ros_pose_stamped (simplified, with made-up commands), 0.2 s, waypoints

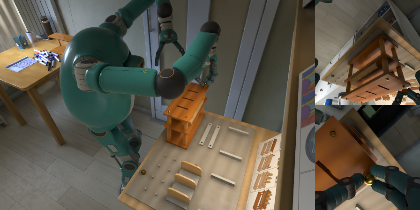R 477 -108 217, 2 2 -100, 89 45 3, 8, tips 0 -13 144, 12 12 146, -12 13 146. L 328 33 250, 12 -48 -87, 98 20 3, 126, tips 0 75 145, 12 -74 147, -12 -74 147. Base. Camera 323 -867 753, -6 75 -66, 100 4 -5
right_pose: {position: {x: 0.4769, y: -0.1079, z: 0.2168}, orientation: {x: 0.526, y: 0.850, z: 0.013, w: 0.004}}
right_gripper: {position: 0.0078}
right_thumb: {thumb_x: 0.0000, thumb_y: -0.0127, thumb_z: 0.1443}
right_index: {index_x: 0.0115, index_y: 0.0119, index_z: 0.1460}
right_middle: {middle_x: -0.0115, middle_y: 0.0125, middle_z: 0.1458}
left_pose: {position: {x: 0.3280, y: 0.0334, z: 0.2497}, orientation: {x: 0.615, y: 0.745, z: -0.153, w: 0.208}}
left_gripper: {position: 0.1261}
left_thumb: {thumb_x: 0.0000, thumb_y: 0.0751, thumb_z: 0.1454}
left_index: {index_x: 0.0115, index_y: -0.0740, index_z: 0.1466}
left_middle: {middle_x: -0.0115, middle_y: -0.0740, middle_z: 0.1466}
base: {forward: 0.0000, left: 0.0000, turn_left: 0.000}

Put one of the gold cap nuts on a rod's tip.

right_pose: {position: {x: 0.4769, y: -0.1079, z: 0.2158}, orientation: {x: 0.462, y: 0.887, z: 0.014, w: 0.007}}
right_gripper: {position: 0.0000}
right_thumb: {thumb_x: 0.0000, thumb_y: -0.0031, thumb_z: 0.1402}
right_index: {index_x: 0.0115, index_y: 0.0031, index_z: 0.1422}
right_middle: {middle_x: -0.0115, middle_y: 0.0035, middle_z: 0.1424}
left_pose: {position: {x: 0.3280, y: 0.0338, z: 0.2498}, orientation: {x: 0.615, y: 0.745, z: -0.153, w: 0.207}}
base: {forward: -0.0001, left: 0.0002, turn_left: 0.000}
